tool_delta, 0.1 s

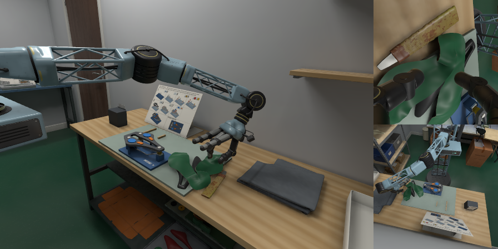R 148 416 714, -49 83 -25, -75 -55 -37, 44, tips 0 -29 176, 30 124 158, 0 38 178, -30 125 157. Base. Camera 514, 1 36 93, 100 -4 0

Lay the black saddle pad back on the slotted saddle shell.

R512503515493496506501t500500500i500501499m500500500r500503497 B500500500
